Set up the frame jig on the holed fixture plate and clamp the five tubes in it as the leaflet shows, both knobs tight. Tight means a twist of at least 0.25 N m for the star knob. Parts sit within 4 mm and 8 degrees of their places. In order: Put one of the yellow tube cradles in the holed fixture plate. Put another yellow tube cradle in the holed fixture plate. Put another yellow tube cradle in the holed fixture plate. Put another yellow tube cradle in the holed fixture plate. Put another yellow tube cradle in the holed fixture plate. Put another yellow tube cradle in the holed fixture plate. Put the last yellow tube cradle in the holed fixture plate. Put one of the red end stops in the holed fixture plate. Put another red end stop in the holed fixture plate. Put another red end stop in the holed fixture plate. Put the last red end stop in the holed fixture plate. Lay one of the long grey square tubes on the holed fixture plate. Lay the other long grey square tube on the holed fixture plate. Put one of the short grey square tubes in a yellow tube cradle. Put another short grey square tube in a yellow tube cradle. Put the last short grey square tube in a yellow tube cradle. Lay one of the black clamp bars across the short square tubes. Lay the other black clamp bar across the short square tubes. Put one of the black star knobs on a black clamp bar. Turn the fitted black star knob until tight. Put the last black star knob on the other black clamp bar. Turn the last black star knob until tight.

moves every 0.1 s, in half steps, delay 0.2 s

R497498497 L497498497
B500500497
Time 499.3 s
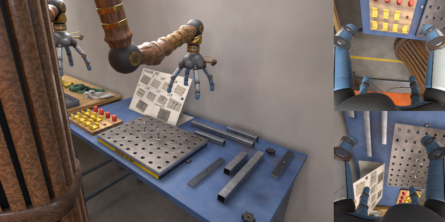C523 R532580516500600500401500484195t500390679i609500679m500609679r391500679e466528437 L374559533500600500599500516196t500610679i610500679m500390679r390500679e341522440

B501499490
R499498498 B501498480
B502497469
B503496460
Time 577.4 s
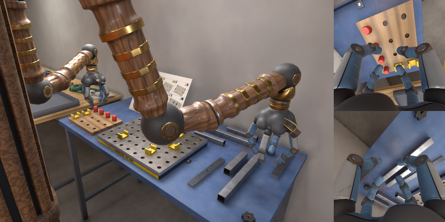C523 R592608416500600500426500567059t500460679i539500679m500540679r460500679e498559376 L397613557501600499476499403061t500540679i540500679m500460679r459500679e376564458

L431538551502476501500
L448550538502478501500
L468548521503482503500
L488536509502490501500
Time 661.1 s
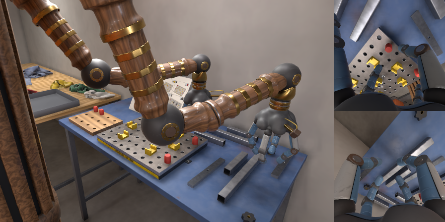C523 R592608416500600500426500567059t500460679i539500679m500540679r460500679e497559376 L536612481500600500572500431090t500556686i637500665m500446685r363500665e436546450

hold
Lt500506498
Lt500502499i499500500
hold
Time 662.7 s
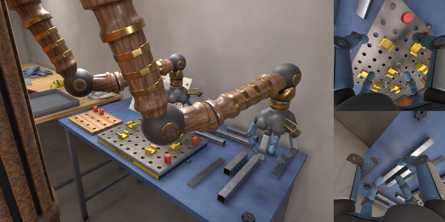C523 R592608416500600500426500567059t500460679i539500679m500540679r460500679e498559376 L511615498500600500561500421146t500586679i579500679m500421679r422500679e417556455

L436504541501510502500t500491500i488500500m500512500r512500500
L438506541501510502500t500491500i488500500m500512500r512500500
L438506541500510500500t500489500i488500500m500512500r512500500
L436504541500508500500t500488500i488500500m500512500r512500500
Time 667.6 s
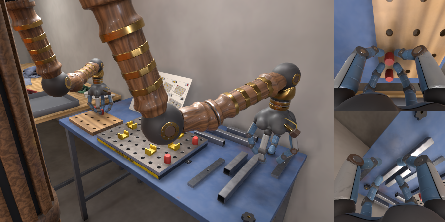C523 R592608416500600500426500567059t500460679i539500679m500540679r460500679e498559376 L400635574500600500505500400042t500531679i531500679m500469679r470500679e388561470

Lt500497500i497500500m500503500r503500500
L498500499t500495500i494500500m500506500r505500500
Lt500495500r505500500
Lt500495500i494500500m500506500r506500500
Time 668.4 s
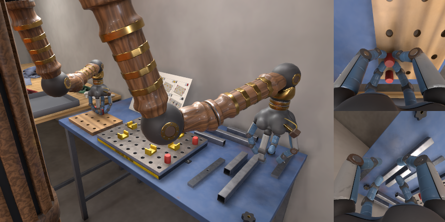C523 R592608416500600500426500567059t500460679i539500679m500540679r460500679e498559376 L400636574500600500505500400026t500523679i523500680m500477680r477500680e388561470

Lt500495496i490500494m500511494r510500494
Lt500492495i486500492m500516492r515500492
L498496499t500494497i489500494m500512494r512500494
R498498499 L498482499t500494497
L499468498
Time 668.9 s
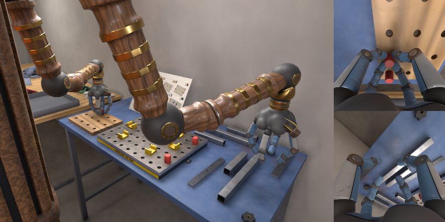C523 R592608416500600500426500567059t500460679i539500679m500540679r460500679e498559376 L400636574500600500505500400023t500522678i521500679m500479679r479500679e388561470

L504460491
L509458479
L519464454t500493497i488500494m500512494r513500494
L531472430t500491496i486499493m500514493r514500493
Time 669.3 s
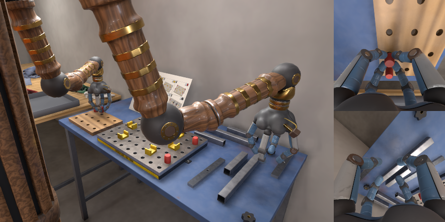C523 R591608416500600500426500567059t500460679i539500679m500540679r460500679e498559376 L400629572500600500505500400023t500522678i521500679m500479679r479500679e387562468

L536482416t500490495i485499492m500515492r516500492
L539488411
L541494409t500491495i485500492
L542498408
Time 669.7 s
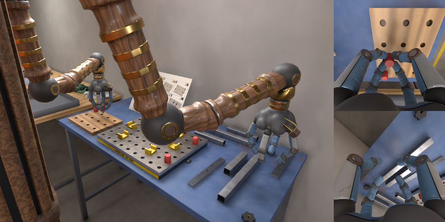C523 R591608416500600500426500567059t500460679i539500679m500540679r460500679e498559376 L406624560500600501505501400023t500521678i521500679m500479679r479500679e378564459

L542500408
L541500409
L541502409
L541502411498502499500
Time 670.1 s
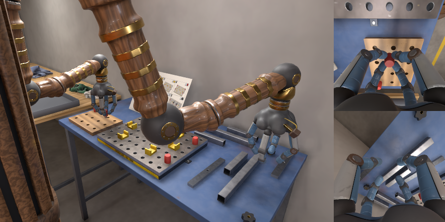C523 R592608416500600500426500567059t500460679i539500679m500540679r460500679e498559376 L416623539499600501505501400023t500521678i521500679m500479679r479500679e365564448

L537504418
L533506427e473496492
L523510446
L514510467
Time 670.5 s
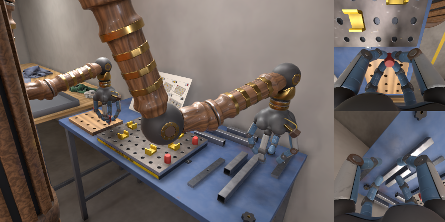C523 R592608416500600500426500567059t500460679i539500679m500540679r460500679e498559376 L425624520500600501504501400023t500521678i521500679m500479679r479500679e356563442

L506506484
hold
hold
hold
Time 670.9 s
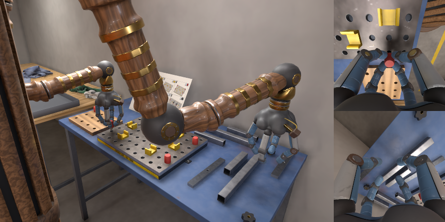C523 R592608416500600500426500567059t500460679i539500679m500540679r460500679e498559376 L429626512500600500504500400023t500521678i521500679m500479679r479500679e352562441

hold
hold
L496498501
hold
hold
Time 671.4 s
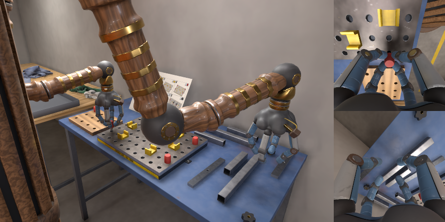C523 R592608416500600500426500567059t500460679i539500679m500540679r460500679e498559376 L429626512500600500504500400023t500521678i521500679m500479679r479500679e352562441

hold
L499504498
L499508498
L499508498
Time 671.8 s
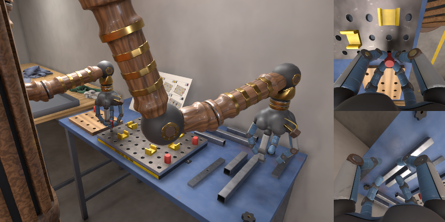C523 R592608416500600500426500567059t500460679i539500679m500540679r460500679e498559376 L429626512500600500504500400023t500521678i521500679m500479679r479500679e352562441

L498510501
L498512501
L498514499
L498516499
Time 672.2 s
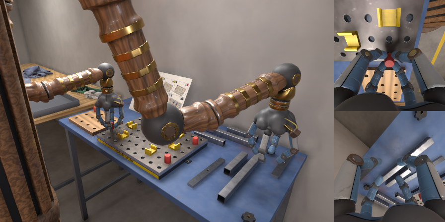C523 R592608416500600500426500567059t500460679i539500679m500540679r460500679e498559376 L429629512500600500504500400023t500521678i521500679m500479679r479500679e352562441

L498516499
L498508499
Lr515499492
hold
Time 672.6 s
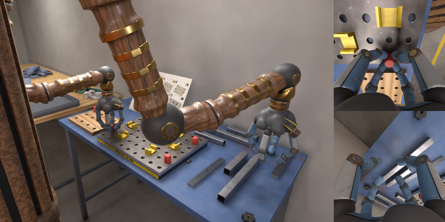C523 R592608416500600500426500567059t500460679i539500679m500540679r460500679e498559376 L429632512500600500504500400023t500521678i521500679m500479679r479500679e352562441

hold
L498502499t500495497i492500496m500508496r508500496
Lt500501500i499500500m500501500r500500501
L498500499i501500500m500499500r499500500
Lt500501500i502500500m500499500r498500500
Lt500502500i502500499m500498499r498500499
Lt500503500i503500500m500498500r497500500
Lt500507500i508500500m500491499r493500500
Li507500500m500493500
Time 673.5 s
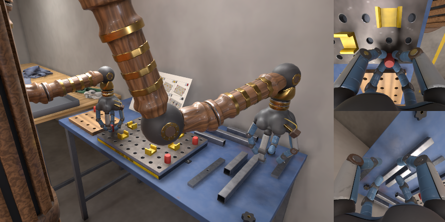C523 R592608416500600500426500567059t500460679i539500679m500540679r460500679e498559376 L429632512500600500504500400029t500525678i524500679m500476679r476500679e352562441

hold
hold
hold
hold
L498490501
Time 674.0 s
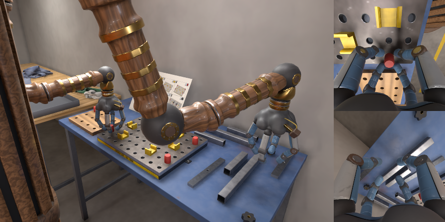C523 R592608416500600500426500567059t500460679i539500679m500540679r460500679e498559376 L429632512500600500504500400041t500530678i531500679m500469679r470500679e352562441

L498476501
L497464503
L494458508
L482464525
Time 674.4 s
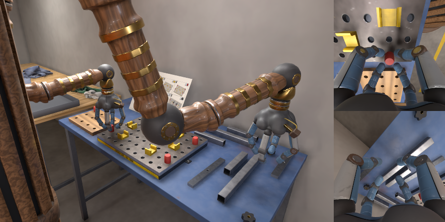C523 R592608416500600500426500567059t500460679i539500679m500540679r460500679e498559376 L429629512500600500504500400041t500530678i531500679m500469679r470500679e352562441

L466478554
L455488576
L448496586
L445502591
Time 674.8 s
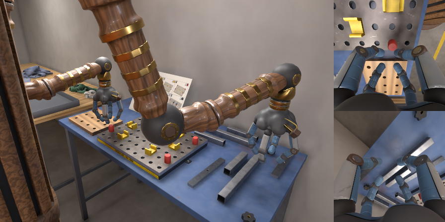C523 R592608416500600500426500567059t500460679i539500679m500540679r460500679e498559376 L424622521500600500504500400041t500530678i531500679m500469679r470500679e355563442

L445502591
L445502591
L445504591502498501500
L447506590
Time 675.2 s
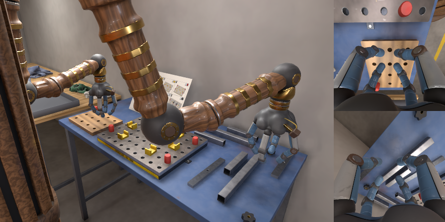C523 R592608416500600500426500567059t500460679i539500679m500540679r460500679e498559376 L412623541501600499504499400041t500530678i531500679m500469679r470500679e364564448

L447506590
L445504591
L445504591
L448504588
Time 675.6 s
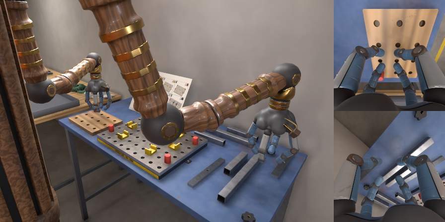C523 R592608416500600500426500567059t500460679i539500679m500540679r460500679e498559376 L399624564501600499505499400042t500530678i531500679m500469679r470500679e381564462

L451504581e556476574
L459502566e543476563
L473500546
L482500527
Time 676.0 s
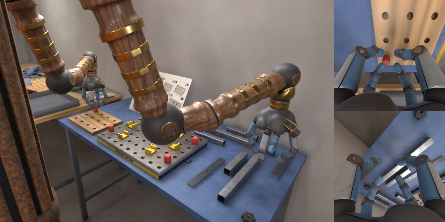C523 R592608417500600500426500567059t500460679i539500679m500540679r460500679e498559376 L390625580501600499505499400042t500530678i531500679m500469679r470500679e390560475

L492498510
hold
hold
hold
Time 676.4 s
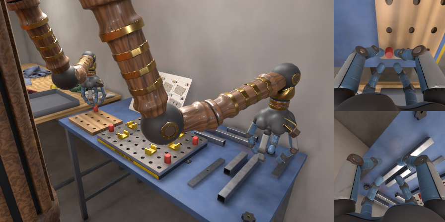C523 R591608416500600500426500567059t500460679i539500679m500540679r460500679e497559376 L387626585500600500505500400042t500530678i531500679m500469679r470500679e394557482

hold
hold
L501500498
hold
hold
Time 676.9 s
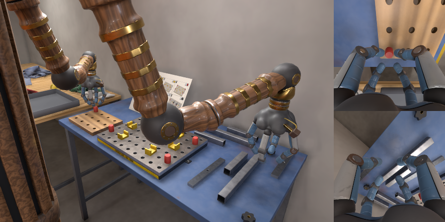C523 R591608416500600500426500567059t500460679i539500679m500540679r460500679e498559376 L387626585500600500505500400042t500530678i531500679m500469679r470500679e394557481

hold
L498510499
L498524499
L498530499
L499530498
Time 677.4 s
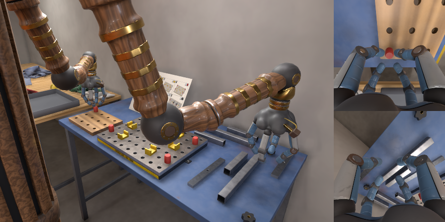C523 R591608416500600500426500567059t500460679i539500679m500540679r460500679e498559376 L387628585500600500505500400042t500530678i531500679m500469679r470500679e393558481

L499528498
L498524499
L498512499
hold
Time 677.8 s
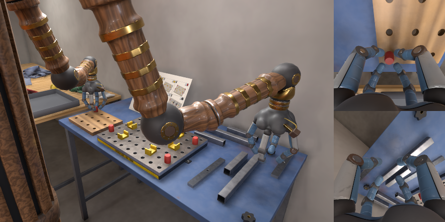C523 R591608416500600500426500567059t500460679i539500679m500540679r460500679e498559376 L387634585500600500505500400042t500530678i531500679m500469679r470500679e393558481

hold
Lt500498501i497500500m500503500r504500500
Lt500496501i495500500m500505500r506500500
Lt500495500i495500500m500505500
Lt500494500i495500500m500505500r506500500
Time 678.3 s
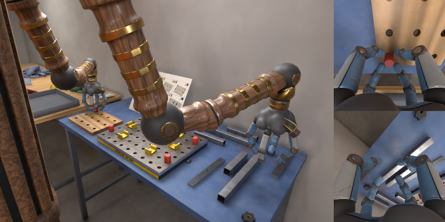C523 R591608416500600500426500567059t500460679i539500679m500540679r460500679e498559376 L387636585500600500505500400041t500530679i531500679m500470679r470500679e393558481

Lt500494500i495500500m500505500r506500500
Lt500495500i495500500m500506500r506500500
Lt500499500i495500500m500506500r507500500
L499500498t500498499i498500499m500502499r503500498
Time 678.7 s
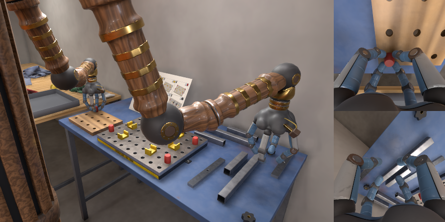C523 R591608416500600500426500567059t500460679i539500679m500540679r460500679e498559376 L387636585500600500505500400028t500523679i525500679m500476679r477500680e393558481

Lt500494497i493500496m500507496r508500495
Lt500490495i487500493m500512493r514500492
L499496498t500488494i484500492m500515492r517500491
L499482498i485500492m500515492
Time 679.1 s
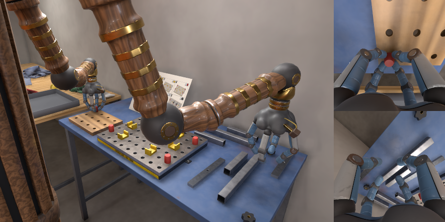C523 R591608416500600500426500567059t500460679i539500679m500540679r460500679e498559376 L387636585500600500505500400025t500522679i523500679m500478679r479500680e393558481

L499468498
L509460494t500490495
L521456486r516501491
L549462475
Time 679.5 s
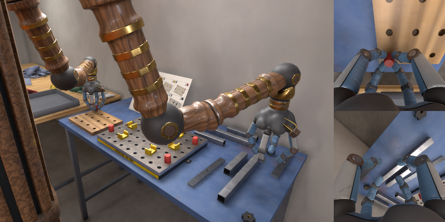C523 R591608417500600500426500567059t500460679i539500679m500540679r460500679e498559376 L387632585500600500505500400023t500521679i522500679m500479679r480500679e393558481

L573472464
L586482457
L592488456
L591494454
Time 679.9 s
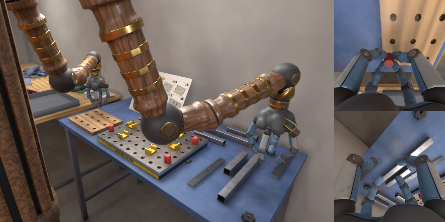C523 R591608416500600500426500567059t500460679i539500679m500540679r460500679e498559376 L397625580500600501505501400023t500521679i522500679m500479679r480500679e393559476

L591496454
L591498454
L594498455
L592498456
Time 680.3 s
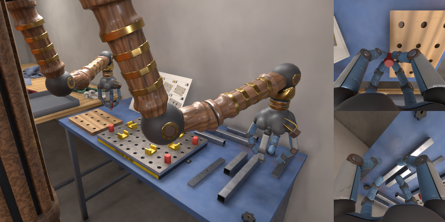C523 R592608416500600500426500567059t500460679i539500679m500540679r460500679e498559376 L418623570499600501505501400023t500521679i522500679m500479679r480500679e393561469

L591498454
L591498454
L590500456
L583502460
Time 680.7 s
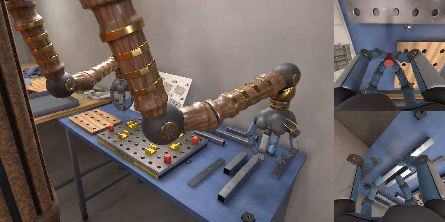C523 R592608416500600500426500567059t500460679i539500679m500540679r460500679e498559376 L439623560499600500505500400023t500521679i522500679m500479679r480500679e395561466

L571504463e534494495
L553506472
L534508481
L514504492
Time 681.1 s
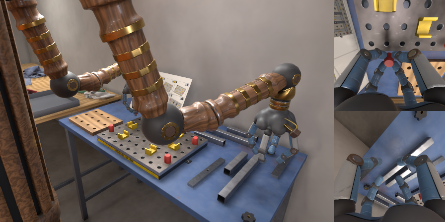C523 R592608416500600500426500567059t500460679i539500679m500540679r460500679e498559376 L458624551499600500505500400023t500521679i522500679m500479679r480500679e400560464

hold
hold
L496498499499500498500
hold
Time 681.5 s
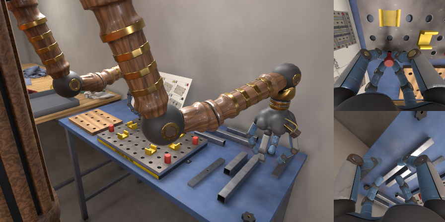C523 R592608416500600500426500567059t500460679i539500679m500540679r460500679e498559376 L463626549500600500505500400023t500521679i522500679m500479679r480500679e402560464

hold
L496504499
L496508499
L496510499
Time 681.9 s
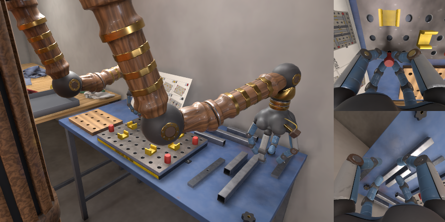C523 R592608416500600500426500567059t500460679i539500679m500540679r460500679e498559376 L463626549500600500505500400023t500521679i522500679m500479679r480500679e402560464

L498510499
L498512499
L498514501
L498516501
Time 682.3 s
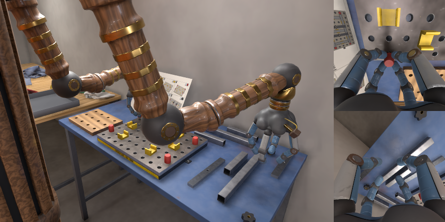C523 R592608416500600500426500567059t500460679i539500679m500540679r460500679e498559376 L463628549500600500505500400023t500521679i522500679m500479679r480500679e402560464

L498514499
L498508499
hold
hold
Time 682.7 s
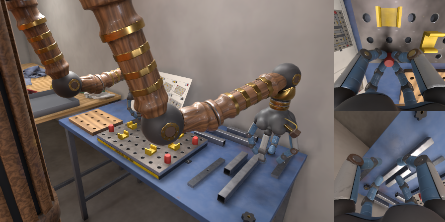C523 R592608416500600500426500567059t500460679i539500679m500540679r460500679e498559376 L463632549500600500505500400023t500521679i522500679m500479679r480500679e402560464

Lt500495497i492501496m500508496r508501496
Lt500501500i499500500m500501500r501500500
Li501500500m500499500r499500500
Lt500501500i502500500m500498500r499500500
Lt500502500i502500500m500498500r498500500
Lt500503500i503500500m500497500r498500500
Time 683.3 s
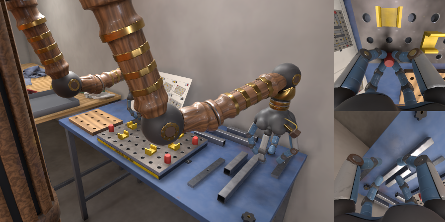C523 R592608416500600500426500567059t500460679i539500679m500540679r460500679e498559376 L463632549500600500505500400026t500522679i523500679m500477679r478500680e402560464

Lt500508500i508500500m500492500r490500499
Li506500500m500494500r492500499
hold
hold
